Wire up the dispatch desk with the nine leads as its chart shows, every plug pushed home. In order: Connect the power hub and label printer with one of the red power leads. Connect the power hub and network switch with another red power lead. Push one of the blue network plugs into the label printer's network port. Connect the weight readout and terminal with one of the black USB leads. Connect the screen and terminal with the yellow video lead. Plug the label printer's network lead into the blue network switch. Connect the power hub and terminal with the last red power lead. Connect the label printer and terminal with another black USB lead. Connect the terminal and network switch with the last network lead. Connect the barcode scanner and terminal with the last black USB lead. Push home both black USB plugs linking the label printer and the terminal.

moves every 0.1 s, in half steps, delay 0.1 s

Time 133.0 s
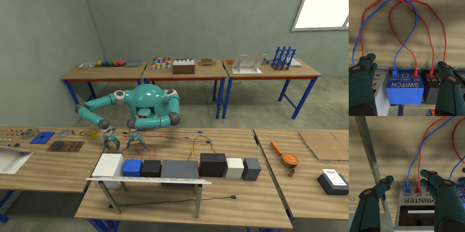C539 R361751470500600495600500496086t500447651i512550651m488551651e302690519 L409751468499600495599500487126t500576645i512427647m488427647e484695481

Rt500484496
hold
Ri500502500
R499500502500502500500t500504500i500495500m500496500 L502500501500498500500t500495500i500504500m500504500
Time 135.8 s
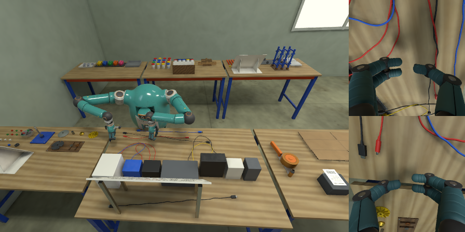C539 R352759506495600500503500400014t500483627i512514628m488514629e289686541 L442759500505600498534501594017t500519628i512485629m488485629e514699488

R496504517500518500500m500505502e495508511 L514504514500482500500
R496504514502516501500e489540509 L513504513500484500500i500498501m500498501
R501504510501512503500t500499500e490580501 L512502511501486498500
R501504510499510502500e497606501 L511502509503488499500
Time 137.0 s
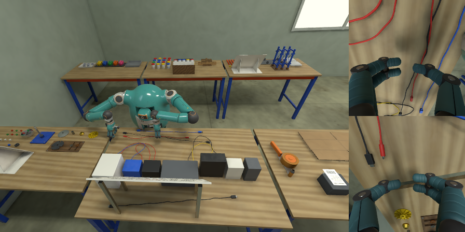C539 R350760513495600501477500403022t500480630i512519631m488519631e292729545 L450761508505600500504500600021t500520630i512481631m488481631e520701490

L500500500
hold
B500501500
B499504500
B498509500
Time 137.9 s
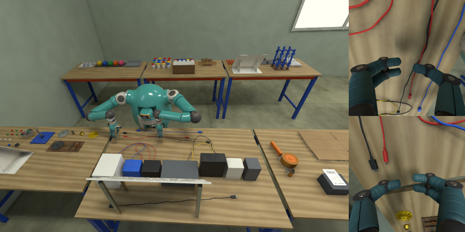C539 R357760513495600501477500403022t500480630i512519631m488519631e300729546 L457761508505600500504500600021t500520630i512481631m488481631e528701491

B495529499
B494533499
B494535500
B493536500
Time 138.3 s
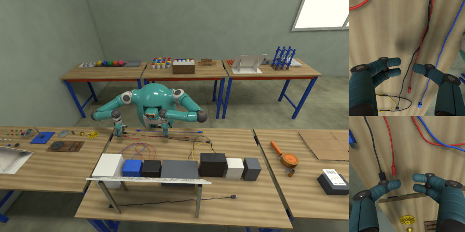C539 R372760515495600501477500403022t500480630i512519631m488519631e314729548 L472761510505600500504500600021t500520630i512481631m488481631e542701492

B493537500
B493537499
B494536499
B494535499
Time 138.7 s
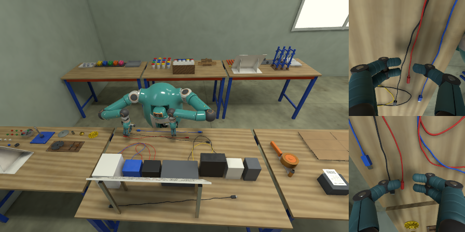C539 R387760517495600501477500403022t500480630i512519631m488519631e330729550 L486761512505600500504500600021t500520630i512481631m488481631e558701494

B494534500
B494531500
B495528500
B496524499
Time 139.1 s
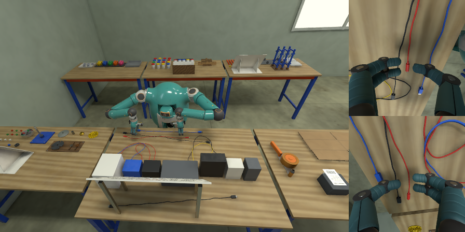C539 R403760518495600501477500403022t500480630i512519631m488519631e344729551 L502761513505600500504500600021t500520630i512481631m488481631e572701495

B497520499
B497516500
B498512500
B499507500
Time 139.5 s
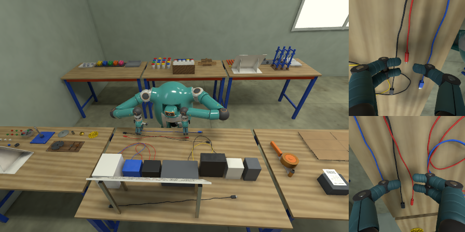C539 R410760519495600501477500403022t500480630i512519631m488519631e352729552 L509761514505600500504500600021t500520630i512481631m488481631e580701496

hold
hold
hold
L500500500
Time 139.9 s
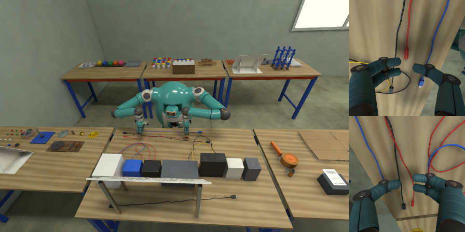C539 R410760519495600501477500403022t500480630i512519631m488519631e352729552 L510761514505600500504500600021t500520630i512481631m488481631e580701496

hold
hold
hold
R474502502500502500500e477466531 L498540499
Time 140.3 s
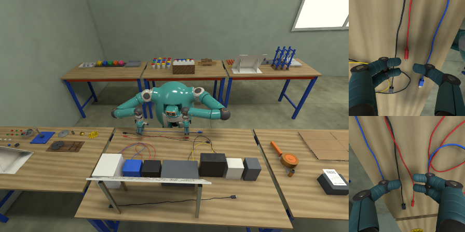C539 R411760519495600501477500403022t500480630i512519631m488519631e352729552 L510761514505600500504500600021t500520630i512481631m488481631e580701496

R450502507e456424567 L499574497
R427502512500504500500e452392593 L500556500
R417502512500506500500e464392601
R417502512500506500500
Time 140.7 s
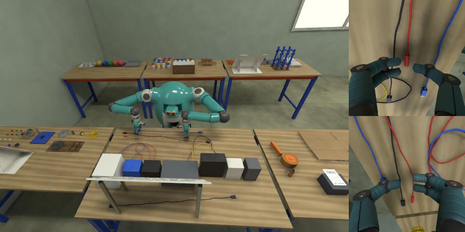C539 R398760521495600501474500404022t500480630i512519631m488519631e343709570 L510771513505600500504500600021t500520630i512481631m488481631e580708496

R426502511e493436575
R432502508500504500500e496470567
R432512508500504500500e499516559
R426526511500504500500e502536559 L500500500
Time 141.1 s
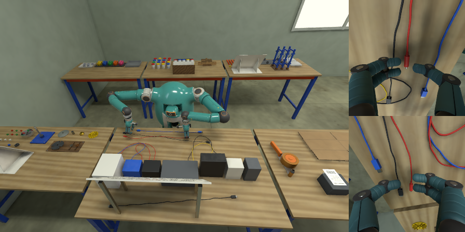C539 R382761523496600501470500404022t500480630i512519631m488519631e343703586 L510771513505600499504500600021t500520630i512481631m488481631e580707497

R433540511502504501500
R453538505
R475532505
R488520504
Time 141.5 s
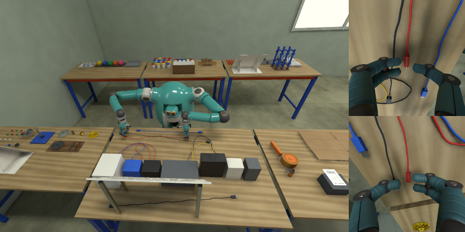C539 R370769525496600502468500405022t500480630i512519631m488519631e343709593 L510771513505600500504500600021t500520630i512481631m488481631e580708496

R496508499
R498504499
hold
hold
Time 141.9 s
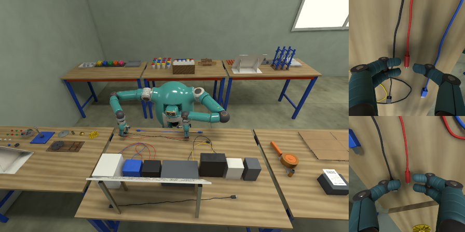C539 R369771525495600502469500405022t500480630i512519631m488519631e343709593 L510771513505600500504500600021t500520630i512481631m488481631e580708496

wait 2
R497508501 L500508500
R496518499 L503516499500502500500
R496528499500502500500 L503526499
R496532499 L503530499500502500500
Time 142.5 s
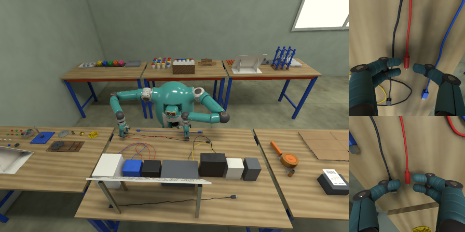C539 R368775525495600502468500405022t500480630i512519631m488519631e344710593 L510775513505600500505500600021t500520630i512481631m488481631e580710497

R497530501 L500528500
R498524499 L500522500
R500516500 L501516498
R500510500 L500510500
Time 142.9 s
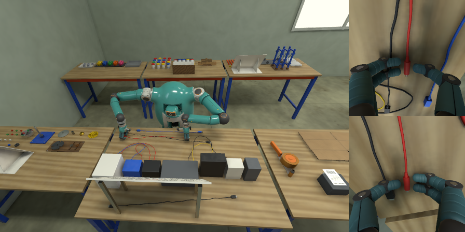C539 R367780525495600502468500405022t500480630i512519631m488519631e344712593 L511779513505600500506500600021t500520630i512481631m488481631e581713498

R500506500 L500504500
hold
hold
Ri500501501 Lt500501500i500499501
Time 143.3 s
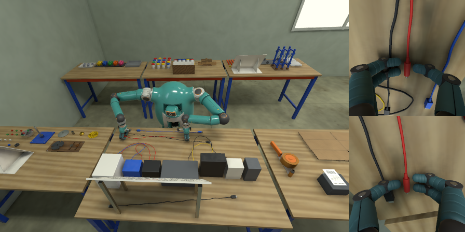C539 R368780525495600502468500405022t500480630i512518630m488519631e344713593 L510780513505600500506500600021t500520629i512481630m488481631e581714498

Rt500504500i500498501m500496500 Lt500496500i500503501m500503500
Rt500505500i500496501m500495500 L499502502t500495500i500504501m500505500
R502502501t500505500m500495500 Li500504501m500505500
Rt500504500i500496501m500495500 Lt500497500i500505500m500505500
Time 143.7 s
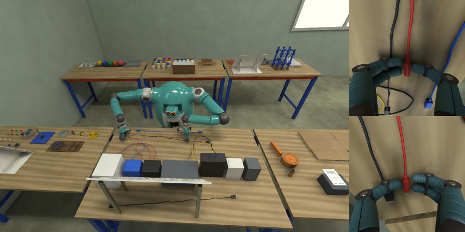C539 R368780524495600501468500405014t500484630i512515630m488515631e344713593 L510780513505600500505500600014t500515629i512484630m488485631e581714498

R501502503t500503500i500496501m500495500 L501502503t500497500i500505500m500505500
Rt500503500i500496501m500495500 Lt500497500m500505500
Rt500499499i500500501m500499499 Lt500501500i500500501m500501500
Rt500507495i500494497m500493496 Lt500493495i500506497m500507496
